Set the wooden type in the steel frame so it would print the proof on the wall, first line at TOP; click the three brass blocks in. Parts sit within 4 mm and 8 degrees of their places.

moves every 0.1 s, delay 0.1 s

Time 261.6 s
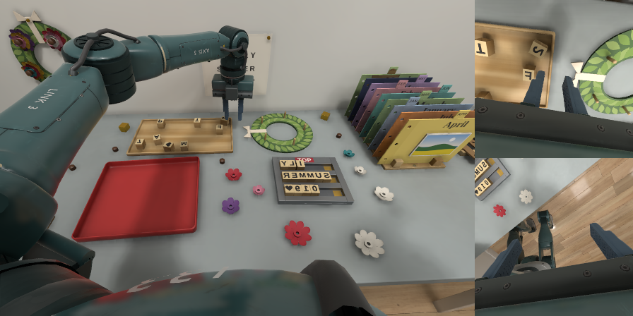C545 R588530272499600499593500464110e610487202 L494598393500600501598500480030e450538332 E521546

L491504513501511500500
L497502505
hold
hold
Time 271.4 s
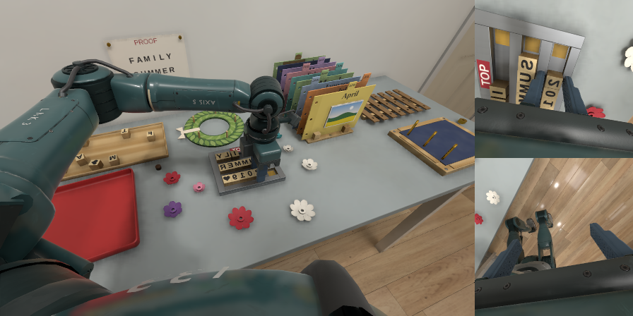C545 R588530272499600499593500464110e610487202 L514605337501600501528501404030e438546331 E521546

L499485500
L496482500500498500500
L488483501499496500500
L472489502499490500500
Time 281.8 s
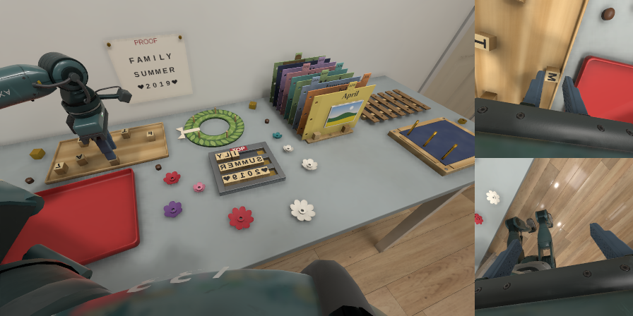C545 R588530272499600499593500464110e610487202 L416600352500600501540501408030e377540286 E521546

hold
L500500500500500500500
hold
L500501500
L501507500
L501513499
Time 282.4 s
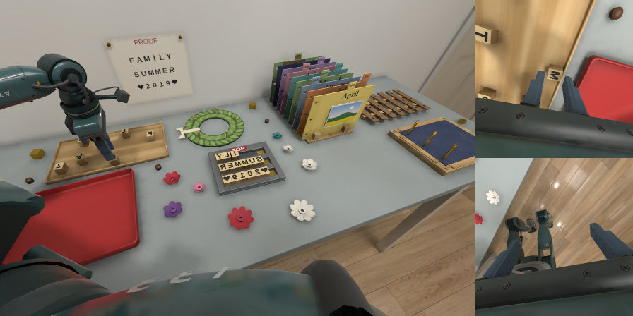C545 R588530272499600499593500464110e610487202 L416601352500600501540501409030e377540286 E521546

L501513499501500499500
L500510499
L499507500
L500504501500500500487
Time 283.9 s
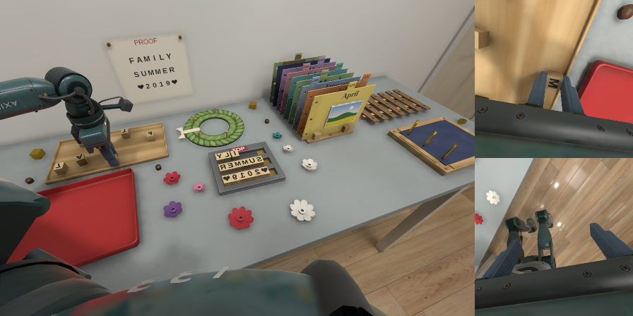C545 R588530272499600499593500464110e610487202 L416606352501600501540501409023e377540286 E521546

L500487500500501500500
L502479500500502500500
L505476500500505500500
L515483501500516500500
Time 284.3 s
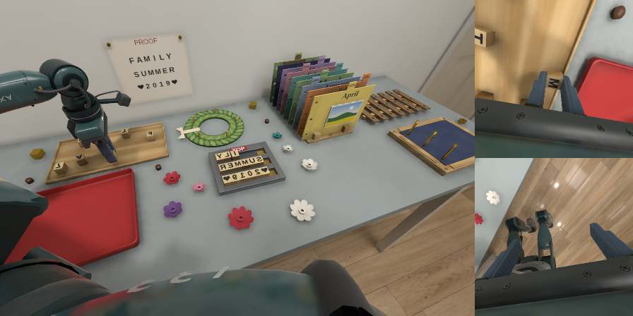C545 R588530272499600499593500464110e610487202 L416599352501600502538501408023e377539286 E521546

L527493502500528500500
L538499503500539501500
Re500500499 L544500503500545501500e515502527
L546500502500548500500
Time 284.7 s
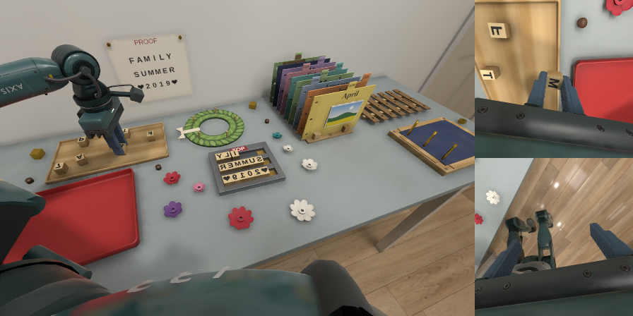C545 R588530272499600499593500464110e610487202 L430596352500600501491501400023e382541295 E521546

L546500503500548500500
L547501503499548500500
L547500503500549500500
L546500503500548499500
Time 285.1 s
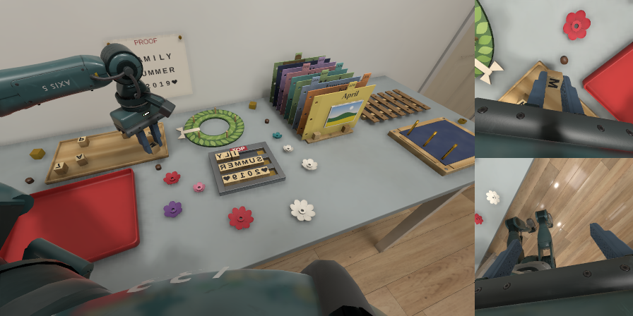C545 R588530272499600499593500464110e610487202 L451596353500600501426501433023e392542308 E521546

L546500503500548499500e529499527
L546500503500549500500
L546499503500548500500
L546500503500548500500
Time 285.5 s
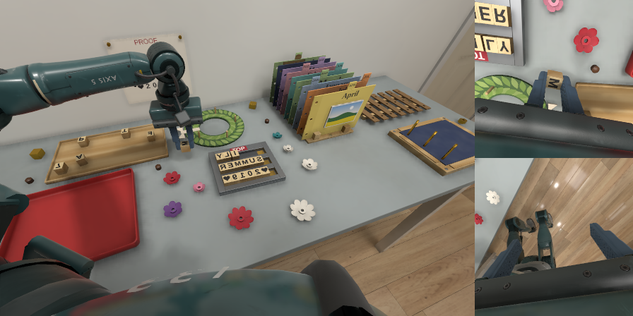C545 R588530272499600499593500464110e610487202 L471596354500600501400500502023e406542320 E521546

L546500503501548500500
L547500503501549499500
L546500503500548499500
L542502503500545500500
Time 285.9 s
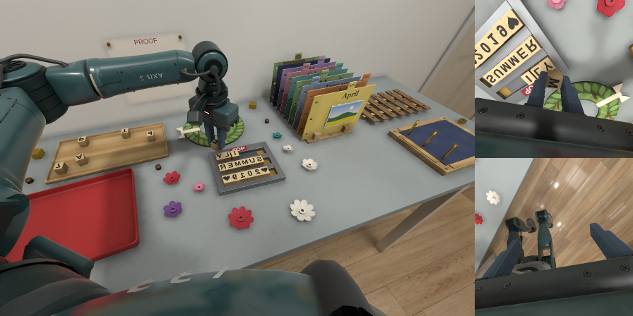C545 R588530272500600499593500464110e610486202 L492596355501600501427500569023e423543328 E521546

L537504502500539500500e533499509
L525503501500526500500e522498505
L513502501500514500500e511500502
L505501501500506499500e504499501
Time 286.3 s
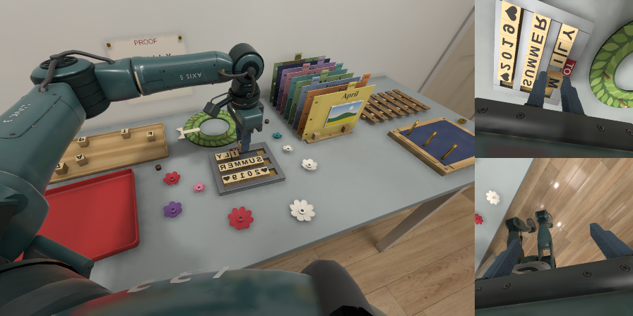C545 R588531272499600499593500464110e610487202 L506598356501600501469499595023e434544331 E521546

L501501500
hold
hold
L499508500500500501500
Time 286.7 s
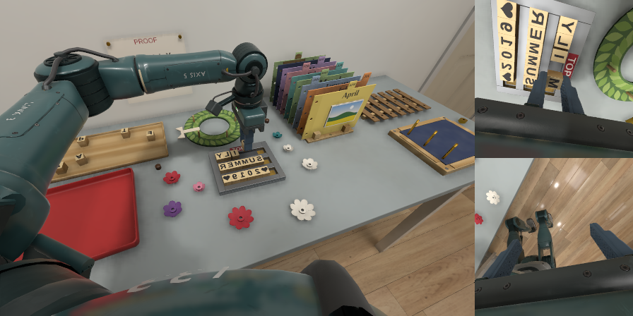C545 R588530272499600499593500464110e610486202 L507597356501600501472500596023e434543331 E521546

L498514500
L496514500500500501500
L494510499
L494508498
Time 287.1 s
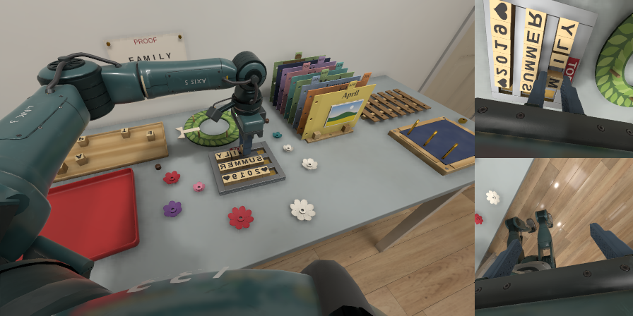C545 R588530272499600499593500464110e610486202 L505602356500600501472499596023e433545331 E521546

L494507498
L496504498
L497502499
hold
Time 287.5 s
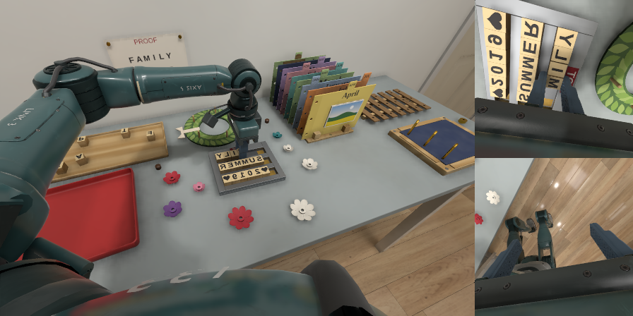C545 R588530272499600499593500464110e610486202 L503605355500600501472499596023e431546330 E521546

hold
L500500500500500500510
L500500500500500500507
hold
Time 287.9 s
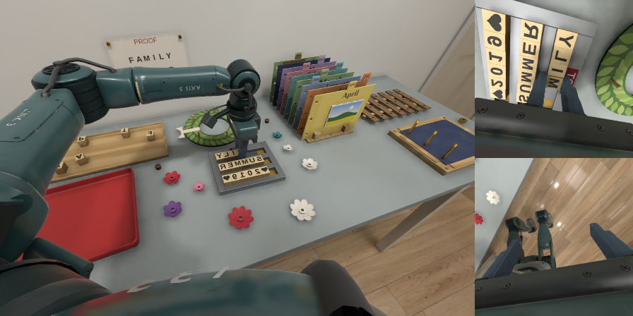C545 R588530272499600499593500464110e610486202 L503605355500600501472499596032e431546330 E521546

hold
hold
hold
L500492500
L499485500500499500500
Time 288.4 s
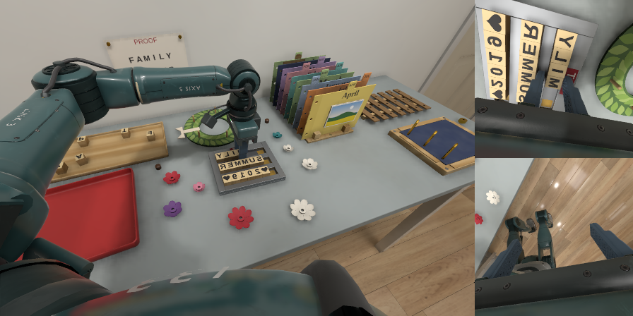C546 R588530272499600499593500464110e610486202 L503604355500600501472499596030e431545330 E521546

L496481500500496500500
L489482499500491500500
L475489499500478500500
L461497499500465500500
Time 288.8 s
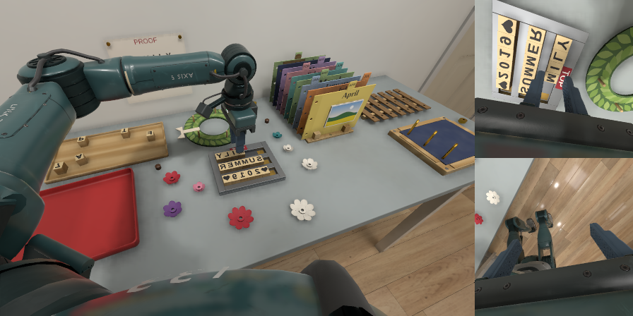C545 R588530272499600499593500464110e610486202 L497597355500600501455499589030e425542329 E521546

L451500498500456500500
L447500498500452500500
L446500498500450500500
L445500498500450500500
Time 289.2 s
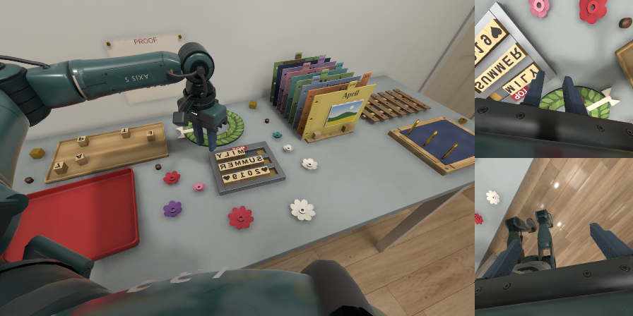C545 R588530272499600499593500464110e610486202 L474597355500600501408500538030e406543320 E521546

L445500498500450501500
L446500498500450501500
L446500498500450500500
L445500498500450500500
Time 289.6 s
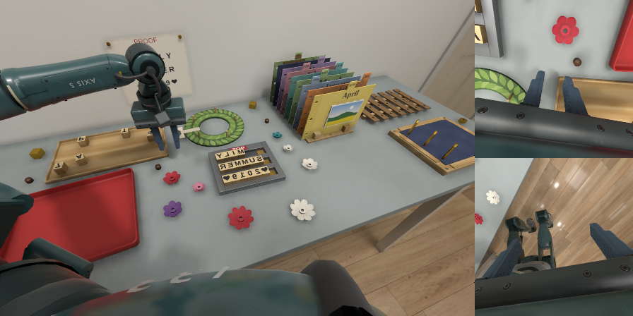C545 R588530272499600499593500464110e610486202 L450597354500600501407501463030e390542306 E521546

L445501498500451500500
L446501498500451501500
L446500498500451501500
L445500498500450500500
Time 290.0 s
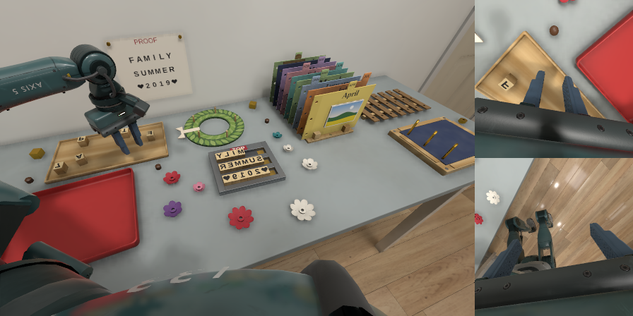C545 R588530272499600499593500464110e610486202 L425597353500600501459501409030e380540292 E521546

L446500498501450500500
L447501499501451500500
L450504499500455500500
L456507498500460500500
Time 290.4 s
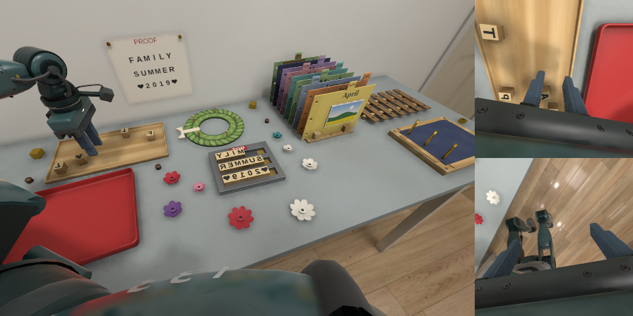C545 R588530272499600499593500464110e610486202 L401598353501600501531501405030e375538281 E521546

L470507498500473501500
L485504500500486501500
L494502500500494500500
hold
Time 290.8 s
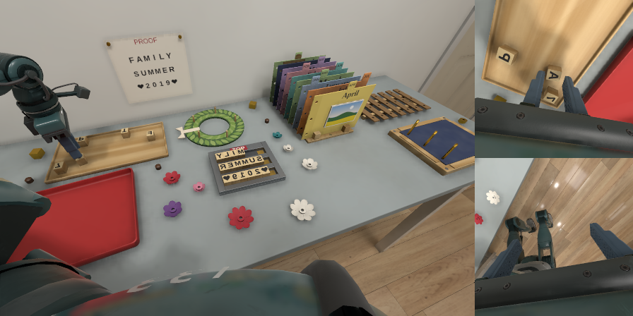C545 R588530272499600499593500464110e610486202 L392600352500600501557501418030e374538278 E521546

hold
hold
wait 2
L501499501
hold
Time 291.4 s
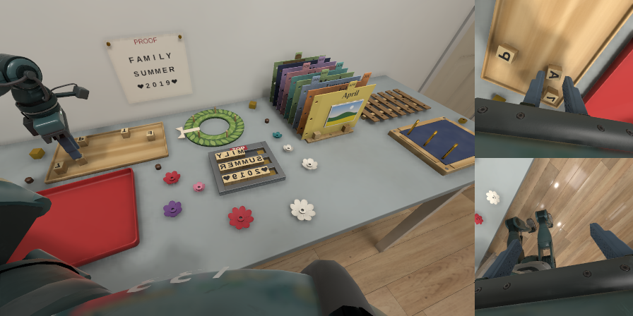C545 R588530272499600499593500464110e610486202 L393600353500600501557501418030e374538279 E521546

hold
hold
L499507499
L499513499500500501500
L499514500
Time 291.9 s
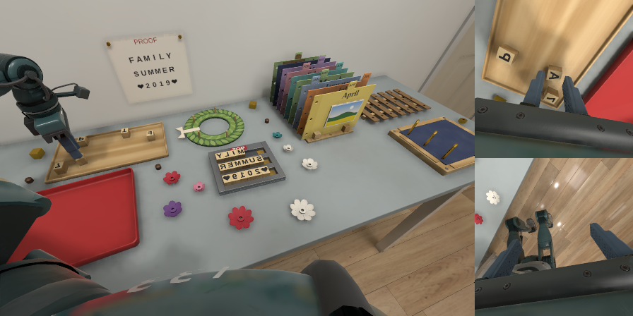C545 R588530272499600499593500464110e610486202 L392602352500600501557501418030e374538279 E521546

L500511500
L500507500
L500504500500500500487
hold
